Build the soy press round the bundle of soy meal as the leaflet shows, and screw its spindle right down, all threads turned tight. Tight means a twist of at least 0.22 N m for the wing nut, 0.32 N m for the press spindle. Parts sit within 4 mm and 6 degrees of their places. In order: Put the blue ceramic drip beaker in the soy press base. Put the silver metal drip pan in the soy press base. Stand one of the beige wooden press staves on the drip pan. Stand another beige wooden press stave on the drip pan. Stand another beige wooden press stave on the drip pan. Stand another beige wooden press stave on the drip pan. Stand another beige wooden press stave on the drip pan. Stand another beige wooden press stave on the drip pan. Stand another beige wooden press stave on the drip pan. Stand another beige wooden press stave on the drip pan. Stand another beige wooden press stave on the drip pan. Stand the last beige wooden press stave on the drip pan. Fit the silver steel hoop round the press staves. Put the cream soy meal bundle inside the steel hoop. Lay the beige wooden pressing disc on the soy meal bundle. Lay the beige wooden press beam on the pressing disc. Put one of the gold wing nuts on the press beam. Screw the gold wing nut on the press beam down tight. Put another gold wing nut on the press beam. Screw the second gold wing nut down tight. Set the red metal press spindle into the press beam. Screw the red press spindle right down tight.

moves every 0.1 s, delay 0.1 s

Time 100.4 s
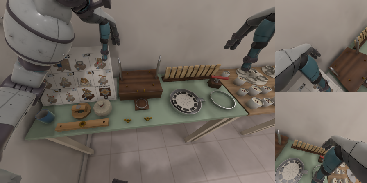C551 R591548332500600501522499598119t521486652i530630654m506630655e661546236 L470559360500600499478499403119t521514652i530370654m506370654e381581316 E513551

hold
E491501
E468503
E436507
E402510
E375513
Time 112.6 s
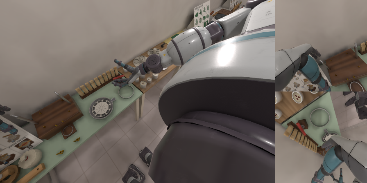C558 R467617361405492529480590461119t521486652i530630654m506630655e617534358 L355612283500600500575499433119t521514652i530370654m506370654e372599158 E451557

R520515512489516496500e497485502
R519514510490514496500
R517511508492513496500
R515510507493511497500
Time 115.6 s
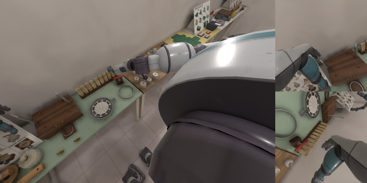C558 R469623384482545588407521470119t521486652i530630654m506630654e614574354 L355612283500600499575499433119t521514652i530370654m506370654e372599158 E451557

R500504495478519509500e491545484
R501504492478518508500e489543483
R502502490478518507500e488541482
R502504488478517507500e487540481
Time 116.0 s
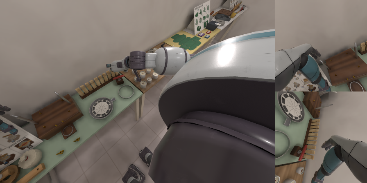C558 R470625382498570571400502494119t521486652i530630654m506630654e610592348 L355612283500600500575500433119t521514652i530370654m506370654e372599158 E451557

R502504487478515506500e487538481
R503504485479513505500e487535481
R503503484480512505500e487532481
R503501484481511504500e486529482
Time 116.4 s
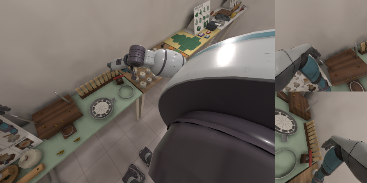C558 R471628375503589545402495517119t521486652i530630654m506630654e605608340 L355612283501600500575499433119t521514652i530370654m506370654e372599158 E451557

R503501484482510503500e486526484
R502501485484508503500e487522485
R502501487486507502500e489519486
R502499488488506502500e490516488
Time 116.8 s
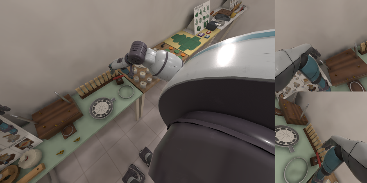C558 R472629367502598519406496532119t521486652i530630654m506630654e600619332 L355612283501600500575499433119t521514652i530370654m506370654e372599158 E451557

R502499489490505501500e491514490
R502501491492503501500e493511492
R501499494494502501500e495507494
R501500496496502500500e496505496
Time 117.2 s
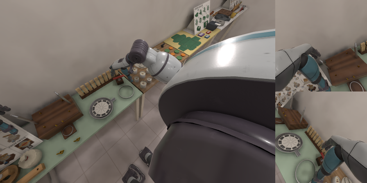C558 R473629362500600505408498539119t521486652i530630654m506630654e596626327 L355612283501600499575499433119t521514652i530370654m506370654e372599158 E451557

R500500498498501500500
R500500500
hold
hold
